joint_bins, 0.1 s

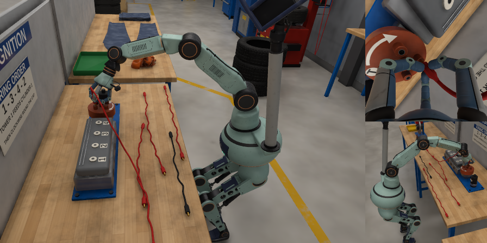R joints 13 35 63 35 52 -45, 698 -56 159, 47 32 -83, 83 17 53, 13, tips 0 -13 126, 13 6 131, -15 7 131. Torso joints 158. Base. Camera 514 1176 834, -17 -82 -54, -98 16 6

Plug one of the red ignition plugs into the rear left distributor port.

128 128 129 129 127 127 0 128 128 128 129 127 128 128 128 128 128 128 128 128
